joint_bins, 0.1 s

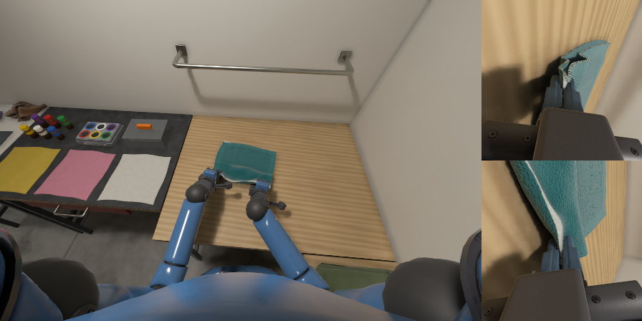R joints -33 -9 108 -40 -64 -36, 501 -99 669, 77 -20 -61, 59 -16 79, 8. L joints -12 -7 106 3 -47 86, 554 106 669, 76 -20 -61, 59 -16 79, 6. Torso joints 656. Base. Head 0 55. Camera 102 0 1412, 57 0 -82, 0 -100 0

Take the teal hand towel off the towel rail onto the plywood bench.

128 128 129 128 127 128 64 128 128 128 128 128 128 65 128 128 128 128 128 128
